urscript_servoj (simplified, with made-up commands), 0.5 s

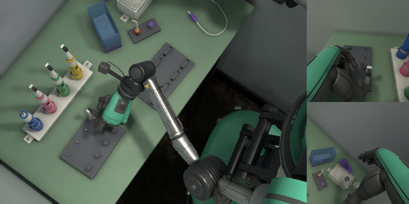R joints 66 27 -21 96 34 -109 22, 575 -224 354, 0 0 -100, 100 0 0, 96, tips 15 -12 123, 21 106 124, 4 106 125, -13 107 122, -28 104 102. L joints 45 -1 -38 68 -26 -109 140, 600 150 80, 54 16 -83, 27 -96 0, 14, tips 18 -26 107, 17 -67 108, 6 -43 74, -10 -40 66, -22 -40 59. Torso joints 284. Base. Camera 344 348 1309, 9 -24 -97, -91 -42 2
right: servoj([1.1554, 0.4705, -0.3608, 1.6753, 0.5981, -1.9022, 0.3902])
right: rq_move(0)
right: set_thumb([0.015, -0.012, 0.123])
right: set_index([0.021, 0.106, 0.124])
right: set_middle([0.004, 0.106, 0.125])
right: set_ring([-0.013, 0.107, 0.122])
right: set_little([-0.028, 0.104, 0.102])
left: servoj([0.7891, -0.0103, -0.6716, 1.1858, -0.4541, -1.8991, 2.4476])
left: rq_move(218)
left: set_thumb([0.018, -0.026, 0.107])
left: set_index([0.017, -0.067, 0.108])
left: set_middle([0.006, -0.043, 0.074])
left: set_ring([-0.010, -0.040, 0.066])
left: set_little([-0.022, -0.040, 0.059])
set_torso([0.284])
set_base([0.000, 0.000, 0.0000])

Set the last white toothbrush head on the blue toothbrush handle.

right: servoj([1.1550, 0.4710, -0.3597, 1.6765, 0.5990, -1.9028, 0.3904])
left: servoj([0.8310, -0.0228, -0.7329, 1.0539, -0.3813, -1.8742, 2.5685])
left: set_ring([-0.010, -0.040, 0.065])
left: set_little([-0.021, -0.040, 0.058])
set_base([0.000, 0.000, -0.0001])
